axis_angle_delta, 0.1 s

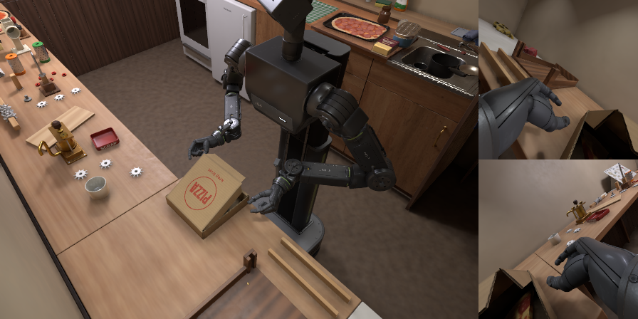R 356 -161 71, 83 51 -24, 54 -84 7, 14, tips 13 21 105, 13 58 106, 5 37 62, -8 34 55, -18 33 50. L 348 145 71, 85 -46 -24, -49 -87 -7, 13, tips 12 -21 105, 12 -58 106, 6 -37 62, -8 -34 55, -18 -33 50. Base. Camera 803 592 970, -46 -51 -73, -74 67 -1

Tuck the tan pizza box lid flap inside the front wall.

right position: 0.0 0.0 0.2; rotation: 0.47 0.88 0.03 0.1; thumb: 0.0 0.1 0.0; index: 0.0 0.0 0.0; middle: 0.0 0.0 -0.1; ring: 0.0 0.0 0.0; little: 0.0 0.0 -0.1
left position: 0.0 0.0 0.3; gripper: 1.4; thumb: 0.0 0.0 0.0; index: 0.0 0.0 0.0; middle: 0.0 0.0 0.0; ring: 0.0 0.0 0.0; little: 0.0 0.0 -0.1
base: 0.0 0.0 0.0
